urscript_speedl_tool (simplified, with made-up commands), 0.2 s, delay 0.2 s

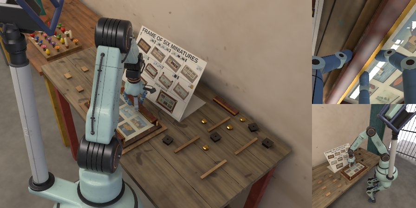R -83 1037 1089, 1 100 1, -79 1 -61, 41, tips 0 -30 147, 25 14 146, -23 14 146. Base. Camera 1075, 1 69 72, 100 -1 0

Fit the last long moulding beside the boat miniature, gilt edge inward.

speedl(in_tool([0.000, 0.001, 0.019, 0.00, 0.00, 0.00]), a=5)
rq_move(209)
set_thumb([0.000, 0.000, 0.000])
set_index([0.000, 0.000, 0.000])
set_middle([0.000, 0.000, 0.000])
set_base([0.000, 0.000, 0.00])
